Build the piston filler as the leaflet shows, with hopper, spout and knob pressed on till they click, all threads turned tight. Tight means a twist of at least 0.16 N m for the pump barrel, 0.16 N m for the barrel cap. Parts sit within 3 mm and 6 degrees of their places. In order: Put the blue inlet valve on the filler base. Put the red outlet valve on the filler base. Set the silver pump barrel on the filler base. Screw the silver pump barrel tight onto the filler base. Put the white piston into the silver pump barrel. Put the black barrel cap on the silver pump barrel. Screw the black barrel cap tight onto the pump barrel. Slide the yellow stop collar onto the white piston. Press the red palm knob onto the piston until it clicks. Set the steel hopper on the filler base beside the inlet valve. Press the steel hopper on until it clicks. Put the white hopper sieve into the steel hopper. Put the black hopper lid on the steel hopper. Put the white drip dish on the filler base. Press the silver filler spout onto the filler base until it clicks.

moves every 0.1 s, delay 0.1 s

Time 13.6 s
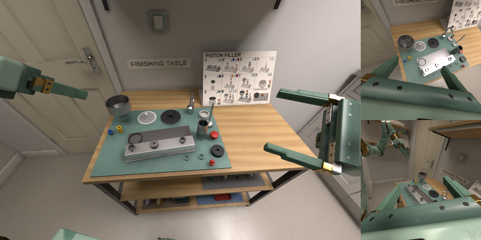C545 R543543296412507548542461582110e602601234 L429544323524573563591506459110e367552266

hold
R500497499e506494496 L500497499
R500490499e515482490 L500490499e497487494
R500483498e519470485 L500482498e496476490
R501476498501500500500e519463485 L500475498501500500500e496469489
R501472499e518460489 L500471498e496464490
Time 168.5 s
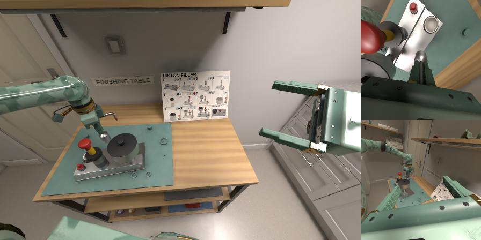C545 R545543305412507548542461582110e620586230 L410612343498600500445499584010e373540284

L485498486500481500500
L485499486501481500500
L486499486500481500500
L486499485500481499500
L487500485500481500500
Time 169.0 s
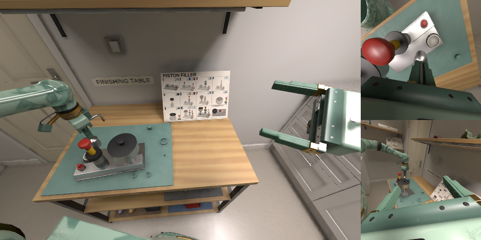C545 R545543305412507548542461582110e620586230 L402612336498600500419498558010e368540274

L487500484500480500500
L487500484500480500500
L488500483500481500500
L489500482500481500500
L490500482500480500500
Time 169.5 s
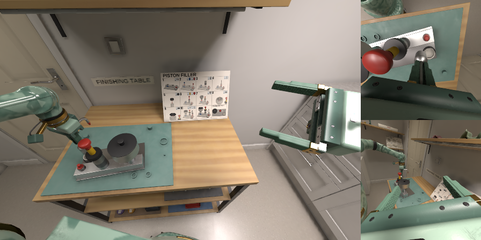C545 R545543305412507548542461582110e620586230 L395612327498600500403498526010e365540264

L490500483500481500500
Re500499500 L491500483500482500500e496504481
L492500483500483500500
L494500487500486500500
L496500490500490500500
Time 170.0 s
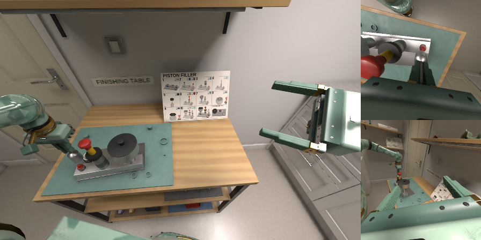C545 R545543305412507548542461582110e620586230 L390613318498600500400498491010e363541253

hold
hold
L500500500
hold
hold
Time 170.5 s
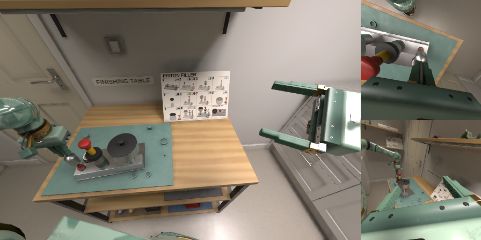C545 R545544305412507548542461582110e620586230 L389613316498600500402498482010e362541251

L500502498500499499500
L501505497499499499500
L501507497
L501507499
L500509499
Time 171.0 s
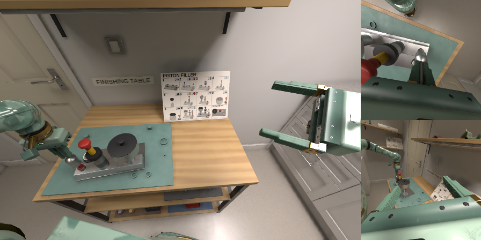C545 R545543305412507548542461582110e620586230 L389615315499600499402499481010e362541251

L500511499
L500511499
L500511500
L500509500
L500508500
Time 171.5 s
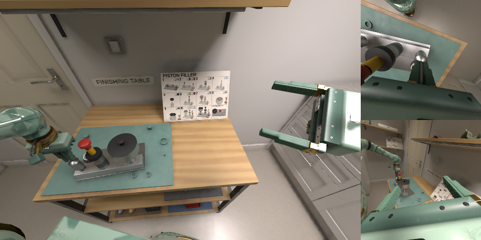C545 R545543305412507548542461582110e620586230 L389621315499600499402499481010e363541253

L500507499
L500507499
L500506500
L500505500
hold
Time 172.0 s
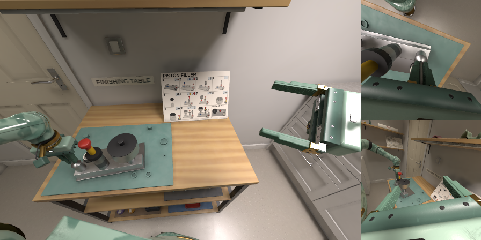C545 R545543305412507548542461582110e620586230 L389625315499600499402499481010e363541255

hold
L500504500
L500507500
L500510499
L499513499
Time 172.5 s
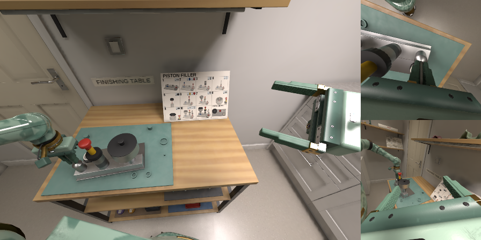C545 R545544305412507548542461582110e620586231 L389626315499600499402499482010e363541256

L499513499
hold
hold
L499508499
L499503499
L499499499
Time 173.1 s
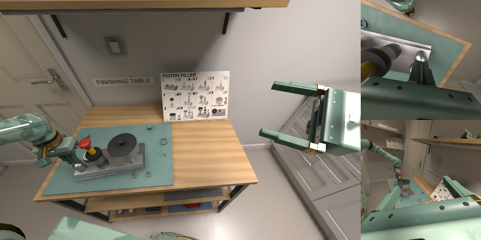C545 R545544305412507548542461582110e620586231 L389626315499600499402499481010e362541256

L499495499
hold
hold
hold
hold
L500495500500500500516
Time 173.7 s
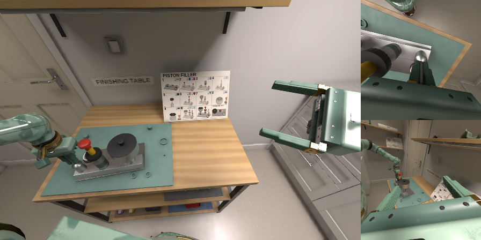C546 R545543305412507548542461582110e620586230 L389626314499600499402499481010e363541254

hold
L500496499
hold
L500494500
L500482500
